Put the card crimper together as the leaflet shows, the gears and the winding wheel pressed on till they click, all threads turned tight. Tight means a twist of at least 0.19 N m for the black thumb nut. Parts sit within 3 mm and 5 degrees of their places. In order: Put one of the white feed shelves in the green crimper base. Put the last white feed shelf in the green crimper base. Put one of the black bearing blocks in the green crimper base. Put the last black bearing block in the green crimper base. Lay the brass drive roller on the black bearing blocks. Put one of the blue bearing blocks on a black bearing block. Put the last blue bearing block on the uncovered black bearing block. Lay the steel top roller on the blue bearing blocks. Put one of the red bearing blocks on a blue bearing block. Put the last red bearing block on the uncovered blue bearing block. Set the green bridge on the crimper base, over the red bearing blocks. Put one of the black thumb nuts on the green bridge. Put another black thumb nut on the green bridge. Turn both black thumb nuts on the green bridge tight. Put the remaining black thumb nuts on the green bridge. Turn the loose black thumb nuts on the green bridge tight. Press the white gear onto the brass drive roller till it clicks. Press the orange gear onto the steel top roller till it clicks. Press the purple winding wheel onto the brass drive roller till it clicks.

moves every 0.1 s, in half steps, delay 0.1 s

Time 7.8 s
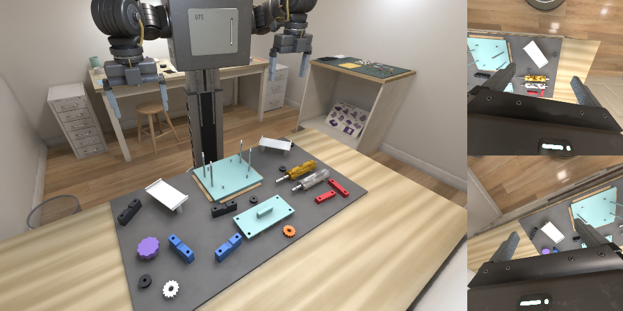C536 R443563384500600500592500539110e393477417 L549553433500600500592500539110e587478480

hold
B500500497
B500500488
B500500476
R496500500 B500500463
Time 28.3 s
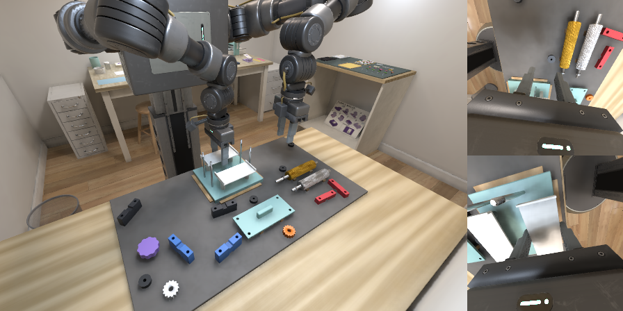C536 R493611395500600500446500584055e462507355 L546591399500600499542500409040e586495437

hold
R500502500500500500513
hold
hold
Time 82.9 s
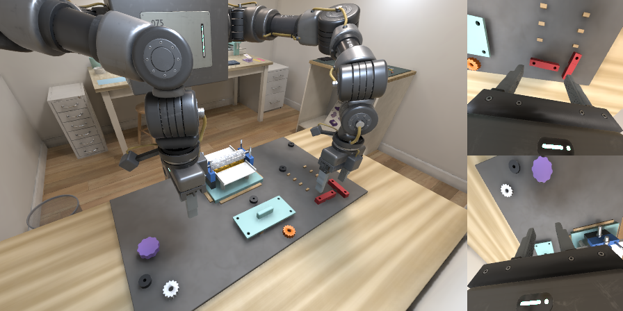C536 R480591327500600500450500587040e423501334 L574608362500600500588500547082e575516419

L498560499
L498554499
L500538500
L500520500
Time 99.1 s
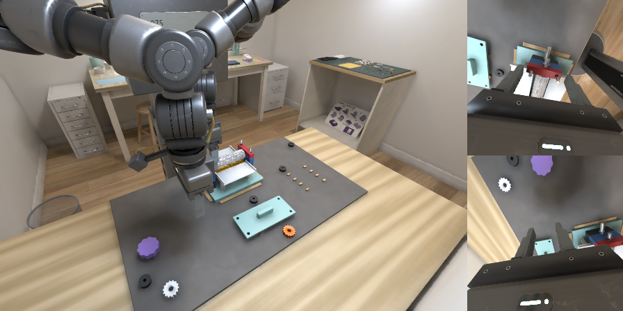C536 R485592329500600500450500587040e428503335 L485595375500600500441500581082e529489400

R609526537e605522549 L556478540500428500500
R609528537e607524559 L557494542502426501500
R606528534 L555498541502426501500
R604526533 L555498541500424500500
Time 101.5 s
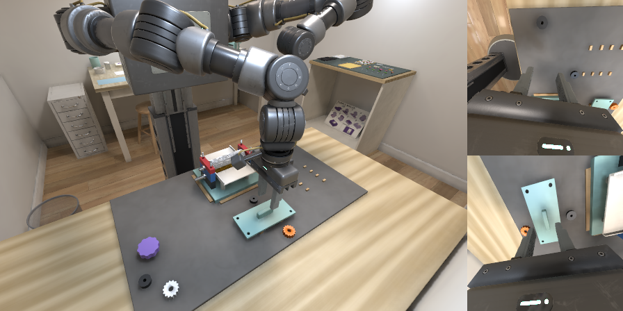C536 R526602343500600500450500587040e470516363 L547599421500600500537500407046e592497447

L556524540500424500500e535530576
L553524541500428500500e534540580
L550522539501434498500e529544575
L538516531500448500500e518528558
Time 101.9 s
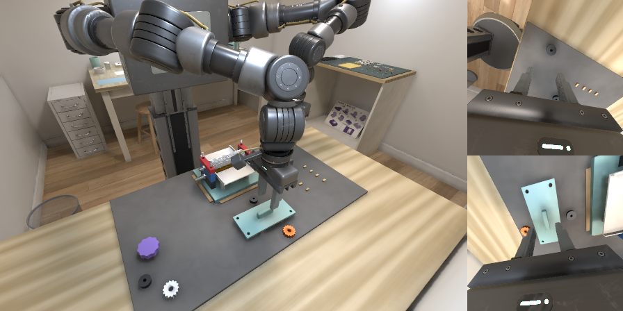C536 R526602343500600500450500587040e470516363 L558604429500600500576500435046e599505461

L528512521500464500500e511514541
L513504509500482500500
hold
hold
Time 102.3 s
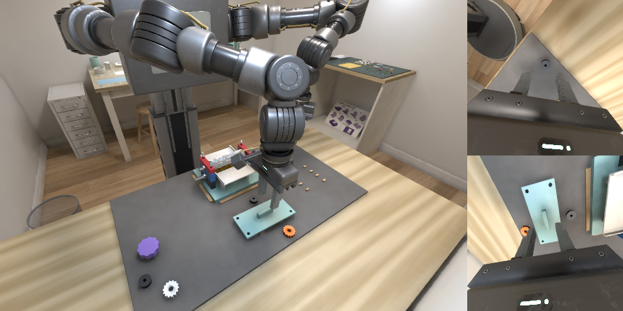C536 R526602343499600500450500587040e470516363 L564607434500600500591500458046e602509471

hold
L500500500
R499508502
R499522502
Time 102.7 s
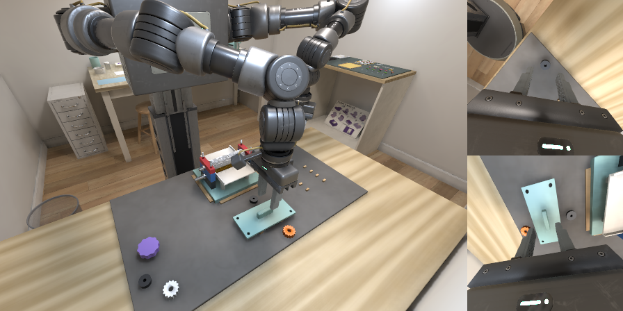C536 R526602343499600500450500587040e470516363 L564606433500600500591500458046e602509470

R497542501
R497558501
R497558501
R499546502
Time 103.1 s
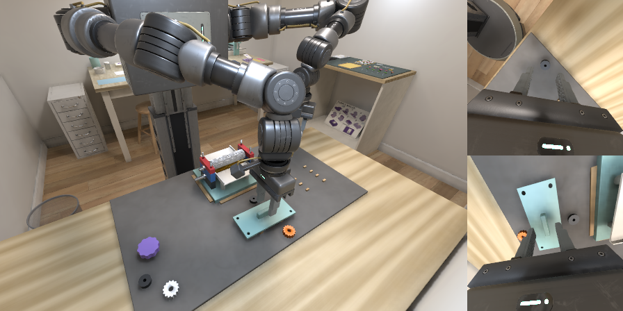C536 R526612343499600500450500587040e471522364 L564607433500600500591500458046e602509470

R500528500
R500516500
R500508500
hold
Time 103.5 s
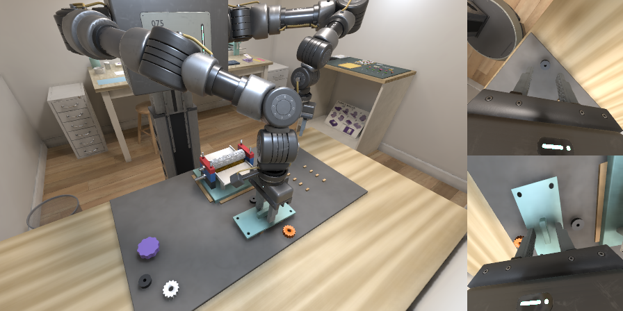C536 R526616343499600500450500587040e472525365 L564606433500600500591500458046e602509470

hold
hold
R500498500500498500460
hold
hold
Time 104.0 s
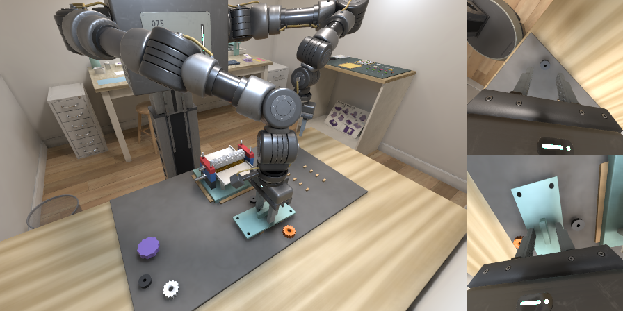C536 R526616343499600500450500586035e472526365 L564606433500600500591500458046e602509470

hold
hold
hold
R499492502
R497480505
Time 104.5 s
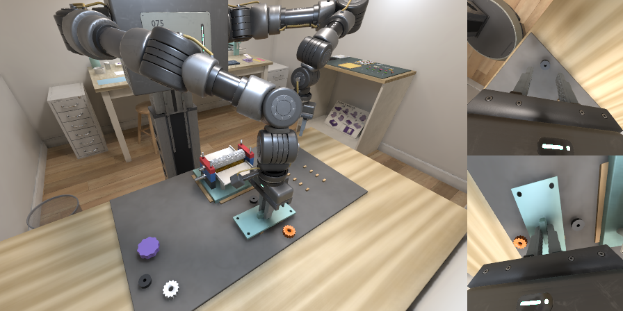C536 R526616343499600500449500586012e472526365 L564606433500600500591500458046e602509470

R489460521
R477442545
R467428566e448430443
R461422577500498500500e453428456
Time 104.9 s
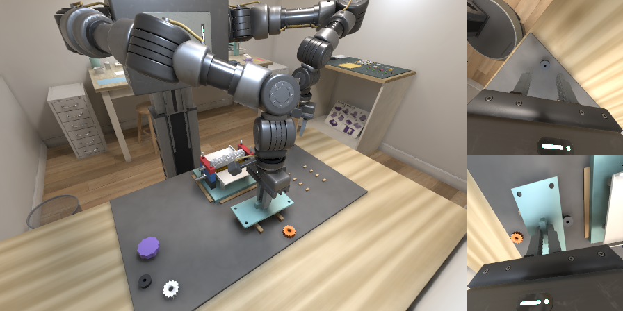C536 R523609348500600500450500586012e468520360 L564607433500600500591501458046e602509470

R461422581e459420470
R459424585500498500500e468420484
R458430587502498501500e476422495
R453440593502496501500e481430502
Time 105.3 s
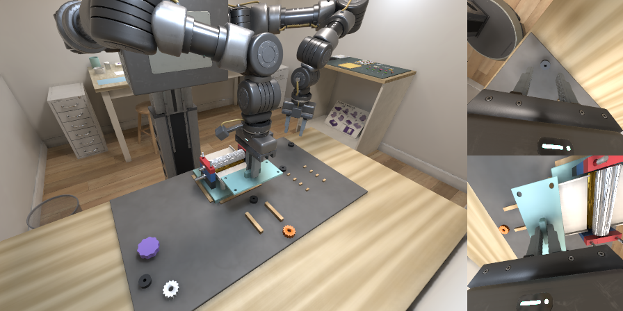C536 R516595363501600499449501586012e460506354 L564607433500600500591500458046e602509470

R451456596
R450476598
R456488587502498501500
R467498564
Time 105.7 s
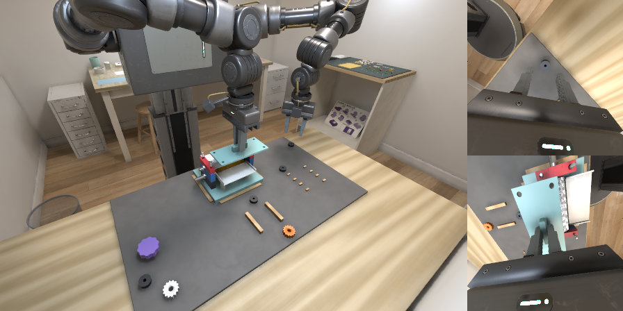C536 R507587381501600499447501585012e457496354 L564606434500600500591500458046e602509470

R480500539
R491502518
hold
hold
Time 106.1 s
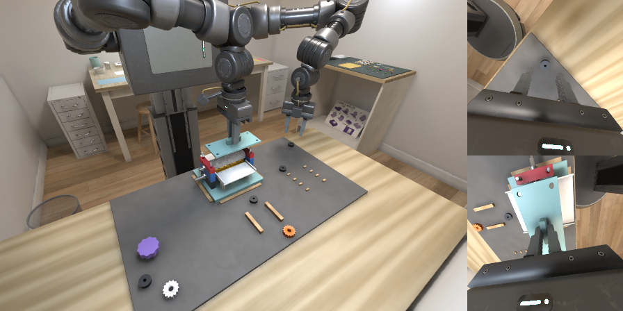C536 R504587387500600500446500584012e458496354 L564606433500600500591500458046e602508470

hold
R491500495
R481502488503500499500
R472506484504500497500
R472508484
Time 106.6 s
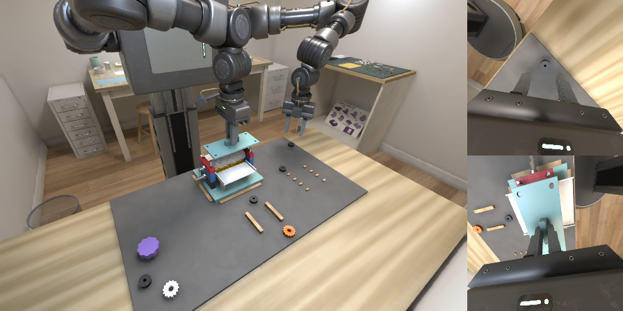C536 R502588386500600500446500584012e456496353 L564607434500600500591500458046e602508470

R483508489
R493508496501500498500
R500510500503500499500
R500510500507500499500
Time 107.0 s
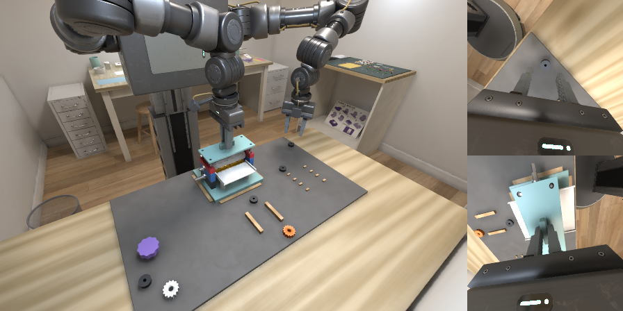C536 R499590384502600502446499584011e452499349 L564607433500600500591500458046e602508470

R501510498512500499500
R499508497513500497500
R497508496
R498508499
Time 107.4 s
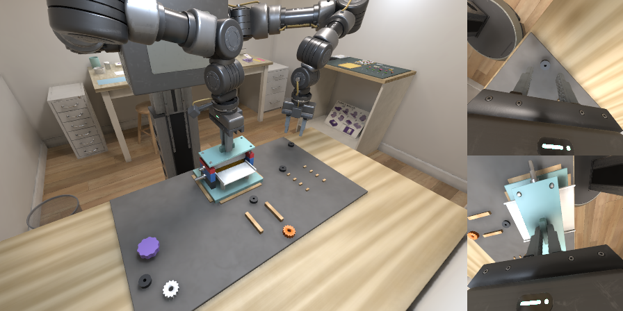C536 R499592384503600509446494584012e449502346 L564606433500600500591500458046e602508470

R500508500
R498508499499500502500e504502502
R498508499e506498505
R498508499498500504500
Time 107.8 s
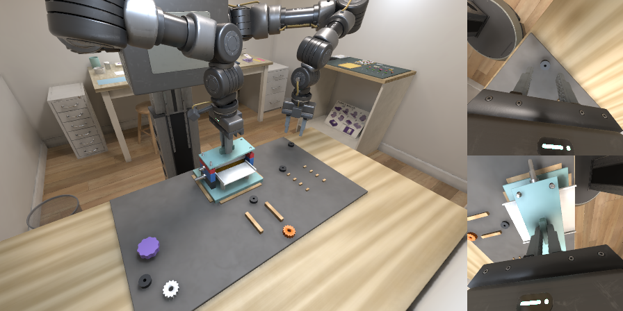C536 R499594384503600509446494584011e450503346 L564607434500600500591500458046e602508470

R500508500493500505500
R500508500489500504500
R500508500491500500500
R499506502493500496500
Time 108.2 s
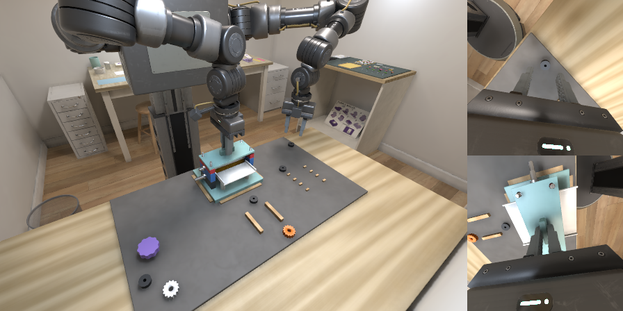C536 R499595384500600504446497584011e453502349 L564607434500600500591500458046e602508470

hold
R499502502499500497500
hold
hold
L498514499
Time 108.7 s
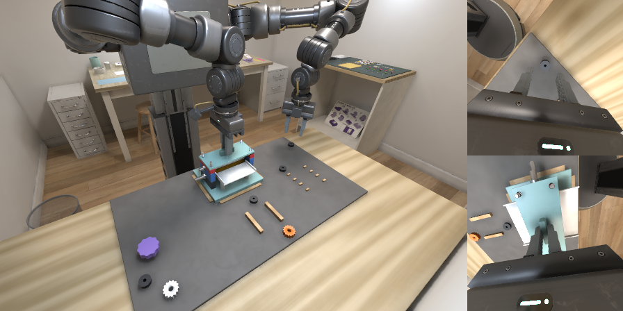C536 R499595384501600501446500584011e454502350 L564607433500600500591500458046e602508470

L499532497
L499552497
L499560497498500499500
L500554500e503552495
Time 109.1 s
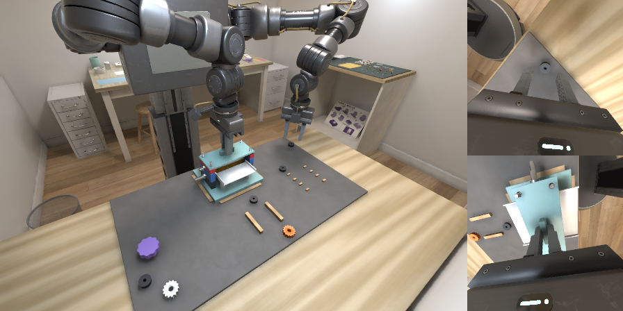C536 R499595384501600501446500584011e454502350 L564615433500600500591500458046e602514468

L500538500e503542504
L500522500e502528505
L500510500e502512501
L498504499e500504500
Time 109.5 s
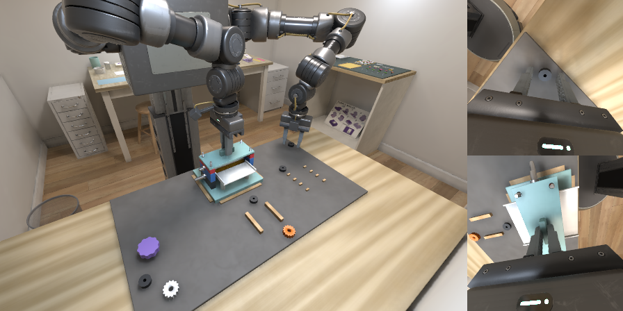C536 R499595384501600501446500584011e454502350 L564620433500600500591500458046e602520469

Le500502500
hold
hold
hold
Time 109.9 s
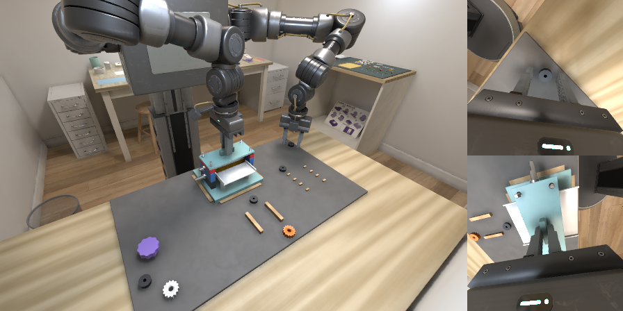C536 R499595384501600501446500584011e454502350 L564620433500600500591500458046e602521469

R500502500501500498515 L500500500500500500460
L500500500500500500460
L500500500500500500460
L500498500500500500463
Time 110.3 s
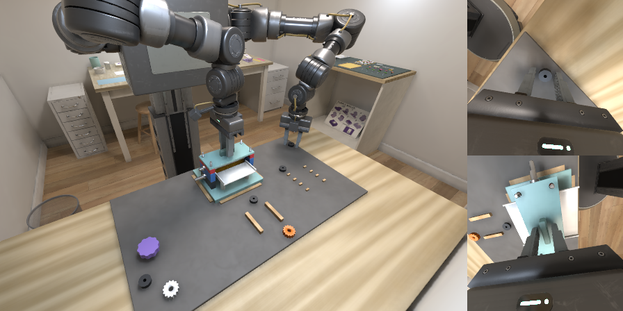C536 R499596384502600501446500584026e454502349 L564620433500600500591500458023e603521469

hold
hold
R500496500 L500498500
R499484497 L496484498
R495470488500498500500 L492468494500498500500
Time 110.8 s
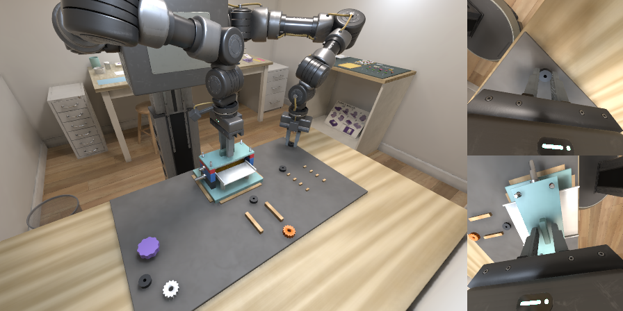C536 R499595384502600501446500584026e453502349 L564620433500600500591500458023e603520469

R481462463500490500500 L471450474500496500500
R465466433500482500520 L450442452501494498500
R452480404500474500500 L430440431501492498500
R443496391500472500500 L421446422503490499500
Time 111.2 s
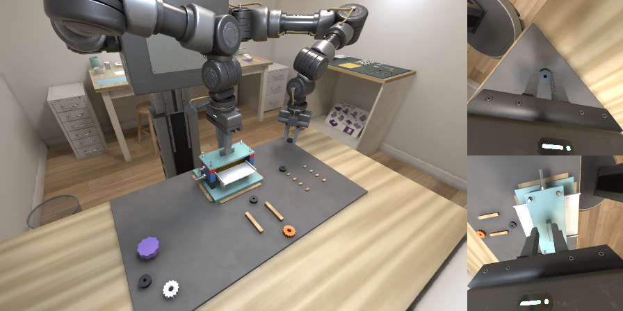C536 R497589379502600501442500581026e448497346 L560612429500600499592500460023e601515463

R443506386499470502500e421490462 L417448420502488501500e446454385
R446506390497470501500 L419448421499488502500e439452395
R448508391497470501500 L420446424499490502500
R445512392497472501500 L422446424500490500500
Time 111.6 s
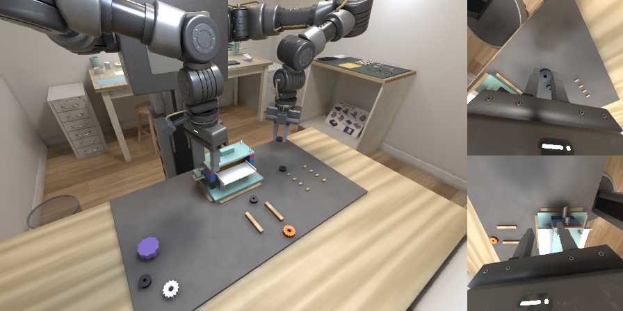C536 R486589358501600501427500569046e433496339 L545602414501600500594499467023e591507442

R444518389499472502500 L420444424500490500500
R446526390499472502500 L420444424500490500500
R447532392500472500500 L422444424500490500500
R448538395497472501500e462516487 L428448430500490500500e428458443
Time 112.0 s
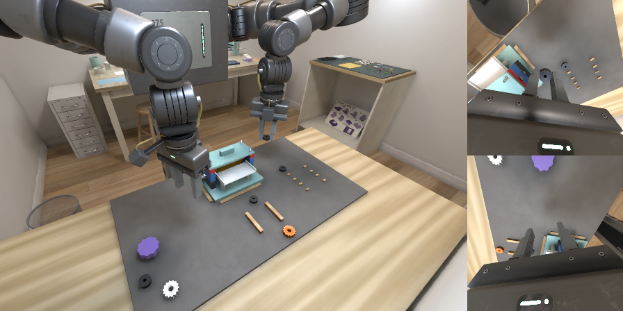C536 R476592337500600501416500554046e421497334 L530592400501600500596500473023e578499426

R449540398497472501500 L443458444499492502500e438452462
R450540396497472501500 L461470462e451454477
R450538399500472500500e475540487 L482484482e472466493
R452538404497474501500e480544490 L495494493500498500500e488486496
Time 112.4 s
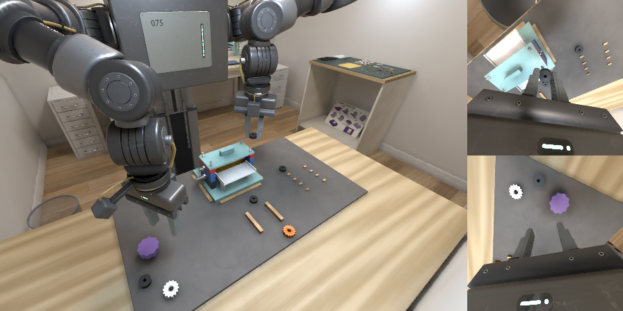C536 R465601315500600501407499536046e413503331 L518583389500600500598500478023e565489418

R462530425497480501500e487544491 L500500500
R475520447497486501500e494532495
R487510473500492500500
R496504491
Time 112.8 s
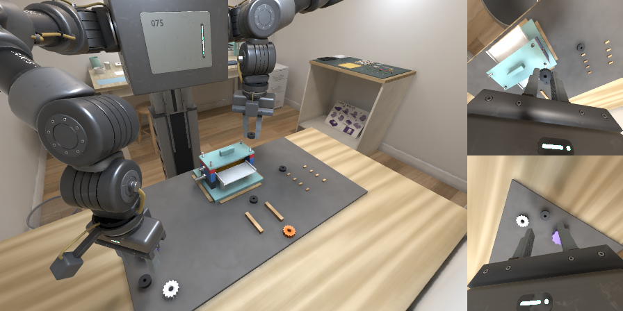C536 R459606302499600500403499525046e412508330 L518583388500600501598500479023e565489417

hold
hold
hold
R502516501
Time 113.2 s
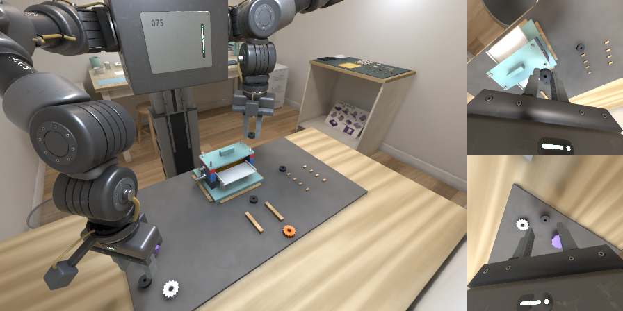C536 R458606301499600500403499524046e411510330 L518583388500600500598500479023e565489417

R502532501498500499500
R499554502
R498560499
R497556501
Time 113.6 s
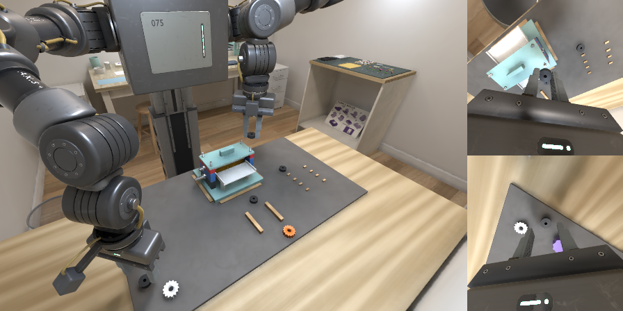C536 R459613301500600500403500524046e412513330 L518583388500600500598500479023e565489417

R500538500
R500520500
R500510500
R502504501
